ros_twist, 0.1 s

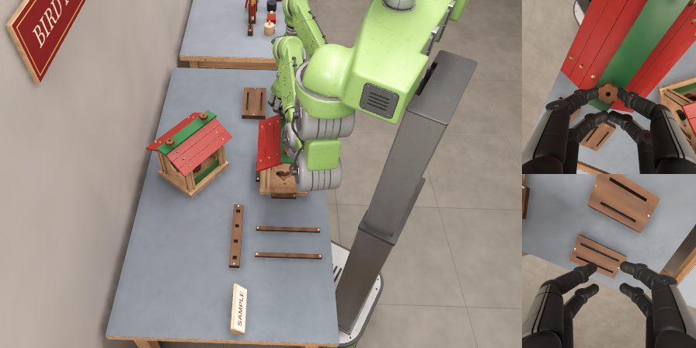R 476 -427 200, 0 0 -100, 84 -55 0, 32, tips 18 -24 146, 18 24 146, -18 24 147, -18 -24 146. L 350 -142 233, 0 0 -100, 48 88 0, 20, tips 19 17 147, 18 -20 147, -18 -7 143, -18 7 143. Base. Camera -149 843 1254, 32 -54 -78, -85 -52 1

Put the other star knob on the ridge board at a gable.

right_twist: {linear: {x: 0.000, y: 0.000, z: 0.000}, angular: {x: 0.00, y: 0.00, z: 0.00}}
right_gripper: {position: 0.032}
right_thumb: {thumb_x: 0.000, thumb_y: 0.000, thumb_z: 0.000}
right_index: {index_x: 0.000, index_y: 0.000, index_z: 0.000}
right_middle: {middle_x: 0.000, middle_y: 0.000, middle_z: 0.000}
right_ring: {ring_x: 0.000, ring_y: 0.000, ring_z: 0.000}
left_twist: {linear: {x: -0.028, y: -0.025, z: 0.000}, angular: {x: 0.04, y: 0.04, z: -2.22}}
left_gripper: {position: 0.005}
left_thumb: {thumb_x: 0.000, thumb_y: 0.000, thumb_z: 0.000}
left_index: {index_x: 0.000, index_y: 0.000, index_z: 0.000}
left_middle: {middle_x: 0.000, middle_y: 0.000, middle_z: 0.000}
left_ring: {ring_x: 0.000, ring_y: 0.000, ring_z: 0.000}
cmd_vel: {linear: {x: 0.000, y: 0.000}, angular: {z: 0.00}}
